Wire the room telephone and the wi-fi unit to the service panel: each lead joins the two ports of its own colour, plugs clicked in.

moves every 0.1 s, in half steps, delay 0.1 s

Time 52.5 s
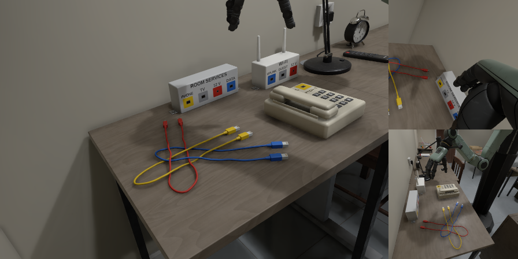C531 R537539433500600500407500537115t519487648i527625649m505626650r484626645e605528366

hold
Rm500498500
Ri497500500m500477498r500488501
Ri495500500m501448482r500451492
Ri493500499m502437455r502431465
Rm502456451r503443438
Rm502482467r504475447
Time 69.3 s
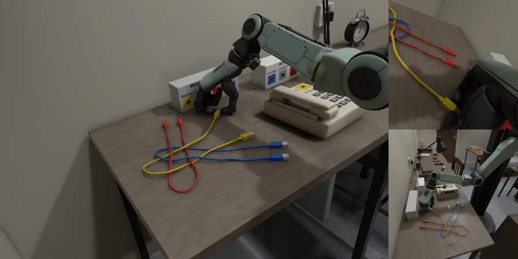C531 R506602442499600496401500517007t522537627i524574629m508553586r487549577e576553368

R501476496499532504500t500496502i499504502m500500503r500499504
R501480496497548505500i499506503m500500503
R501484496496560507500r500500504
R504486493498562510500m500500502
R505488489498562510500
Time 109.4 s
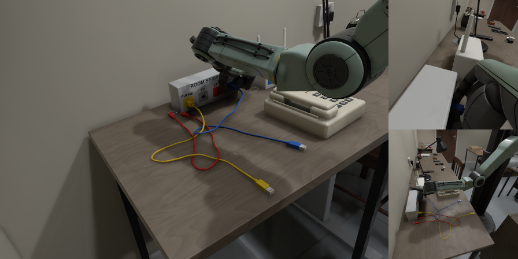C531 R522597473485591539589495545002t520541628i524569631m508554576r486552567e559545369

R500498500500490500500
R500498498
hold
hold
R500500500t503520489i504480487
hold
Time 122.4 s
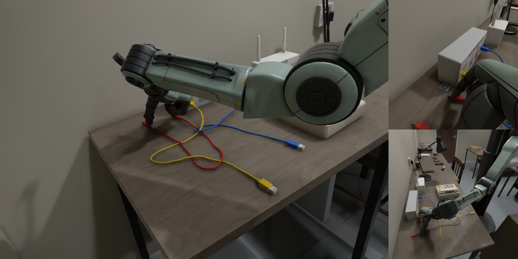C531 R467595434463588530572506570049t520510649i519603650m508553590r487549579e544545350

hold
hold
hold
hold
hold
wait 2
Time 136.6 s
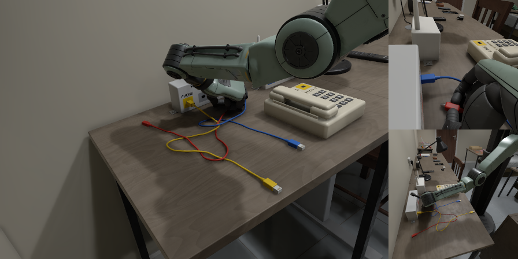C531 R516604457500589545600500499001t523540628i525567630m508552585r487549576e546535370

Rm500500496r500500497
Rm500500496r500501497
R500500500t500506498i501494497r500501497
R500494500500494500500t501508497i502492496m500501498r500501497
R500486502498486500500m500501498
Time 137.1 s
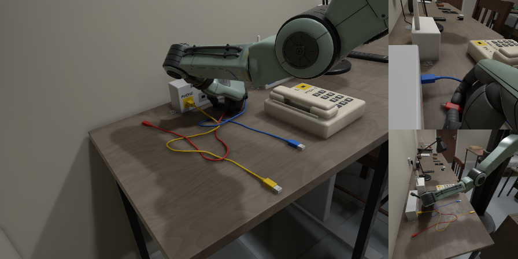C531 R516604457500589545600500499001t522540628i525567631m508552578r487550571e546535370

R500478502498478500500t501508497m500501498r500501498
R500476502498470500500r500502498
R501482504498462500500t501510496i501490495
R501488504497460497500t501512495i501488494
R499492504497462497500t502513494i502487492
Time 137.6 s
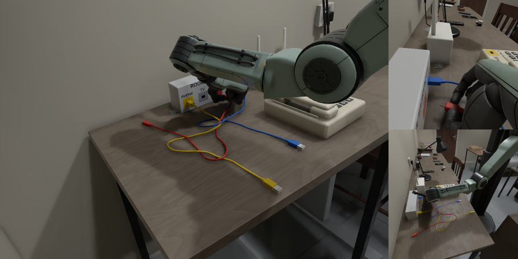C531 R516599457490590542597500523001t522541628i526567631m508554576r487552567e554546363

R497494503498468500500t502510496i502489494m500500499
R500498502500480500500t501508497i500491495
R500500500500490500500i498492495
R500500502500494500500
hold
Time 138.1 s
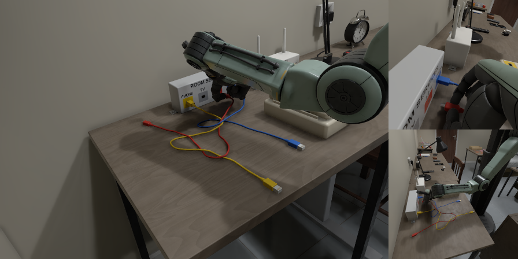C531 R515598458482591537589499546001t522541629i525567631m508554575r487552567e561552359

hold
hold
R494498507502502500500
R490496514502504500500
R489496518500506500500
R489498518
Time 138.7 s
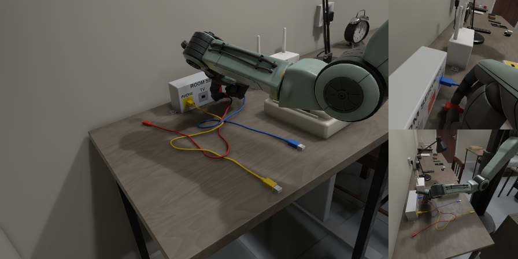C531 R514597459482591537589499545001t522541629i524567631m508554575r487552567e560550360

R490498514
R494498509
R497500505
R497500505
Rt502509496i502491495
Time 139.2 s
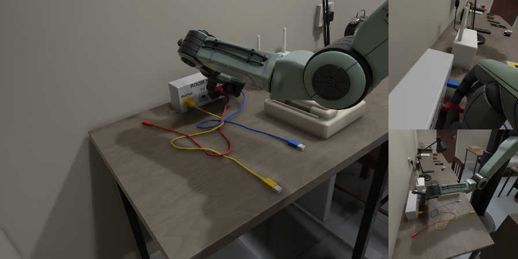C531 R512597463483591537590499544001t522541629i524567631m508554575r487552567e557547363

Rt502511495i502489494
Rt502512494i502487492
Rt502514493i503486491
Rt503517492i504483490
R497500503t503517491i504483489
R497500505
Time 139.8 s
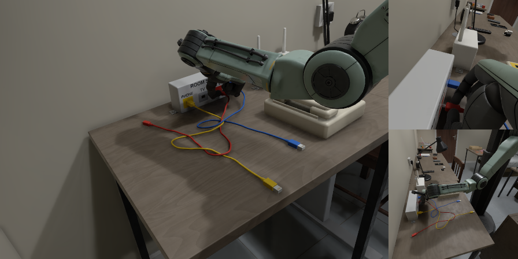C531 R512597463483591538590499544001t521541628i524568631m508554575r487552567e557547363

hold
hold
hold
R492500508500506500500t504520489i505480486
R490500514500510500500t504521489i505479486
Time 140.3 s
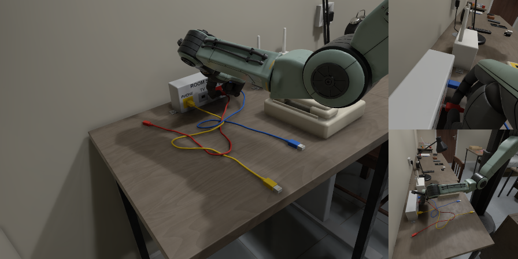C531 R512597463483591538590499544001t521541628i524568631m508554575r487552567e556546364

R487500517500512500500
R489500518500510500500
R489498518500506500500
R489496520
hold
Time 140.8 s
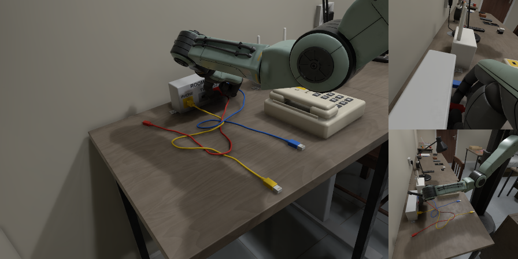C531 R510598465486591539593499536000t518542627i524567631m508554575r487552567e551540368

hold
R496496509500494500500
R499496504500488500500
R501496502500488502500
R502496499500490502500
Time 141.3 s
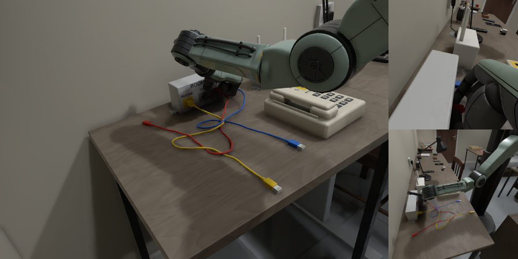C531 R510598466485591538592499539000t518542627i524567631m508554575r487552567e553542367

hold
hold
Rt504516492i503484490
Rt501505498i501494497
Rt500499500i499500500
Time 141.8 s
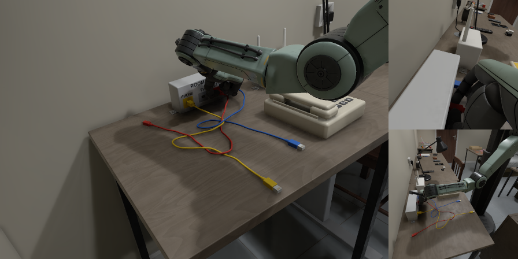C531 R510598465483591537590499543000t519542628i525567631m508554575r487552567e554544366

Ri499501500
R500500500
Rt501500499i500501499
Rt501497499i500503499
Rt502493502i499508499m500499504r500498503
Rt502494501m500499507r500497507
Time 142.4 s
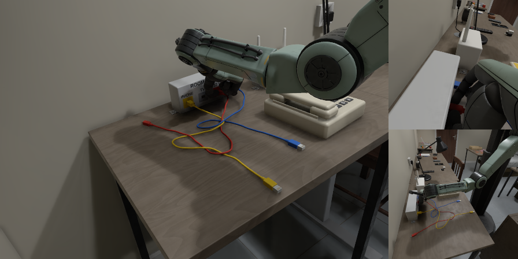C531 R510597466482591537590500543004t519539627i524570631m508554575r487552567e555544366

Rt502498501i499504500m500500507r500497508
R503500497500498498500t502502500m499500507r500499507
R509502488500492498500m499500507r500500505
R514504479500486500500t501502500r500500504
R516506475500484502500
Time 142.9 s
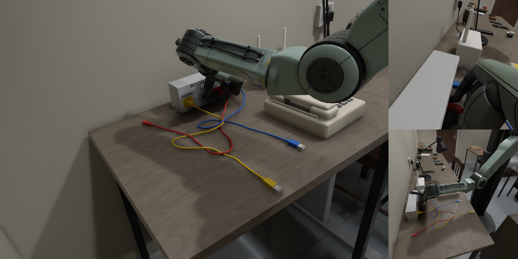C531 R511597464482591537589499546010t522535629i524576631m508552586r487549577e556546364

R516506477500484502500i500501500m500500502
R510502486500490500500
Ri500499500
Ri500499500
hold
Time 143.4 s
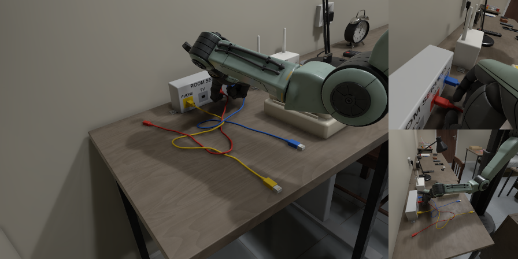C531 R514598460478591535583499555009t522536629i523577631m508552589r487549580e563553358

R500500500t500501500i500498500
Rt500504500i501495500
Ri501495500
Ri501495500
Ri500495500
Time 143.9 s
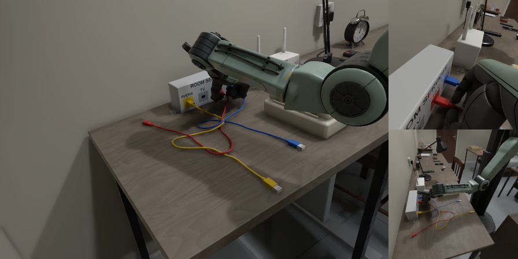C531 R514598460478591535584499555003t523540629i524572631m508552590r487549580e563553358

Rt500502500i500495500
Rt499503500i500495500
Rt500504500i501494500
Rt500505500
Rt500501499i500498499
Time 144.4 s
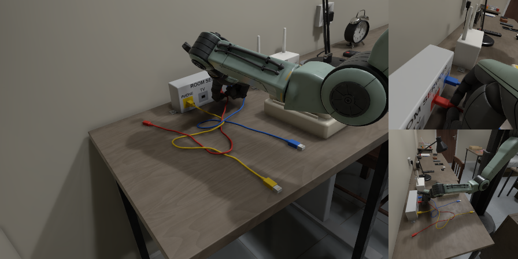C531 R514598460478591535584499555000t522543629i525565632m508552590r487549580e563552358

Rt501509495i502490494m500500498r500500498
Rt502517490i503483489m500500496r500500496
Rt503523487i504479485
Rt503522487m500500496r500500496
Rm500500496r500500497
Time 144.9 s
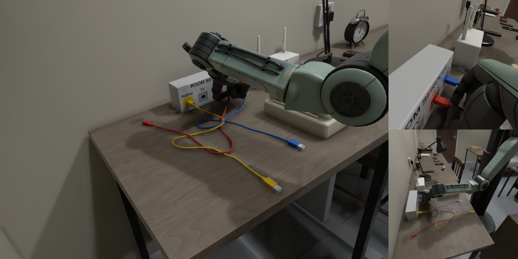C531 R514599460478591535584499555000t522545628i526563631m508552586r487549576e563553358

Rm500500496r500500497
Rm500500496r500501497
Rm500500496r500501497
R497498505
R493500511m500501497r500501497
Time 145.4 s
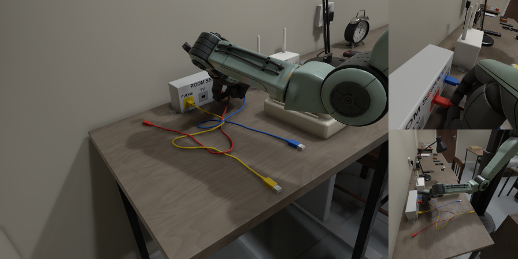C531 R514599460478591535584499555000t522545628i525563631m508553579r487550571e563553358

R490500514
R487498517
R484496521t504520489m500501499r500501499
R482496522
R482494522
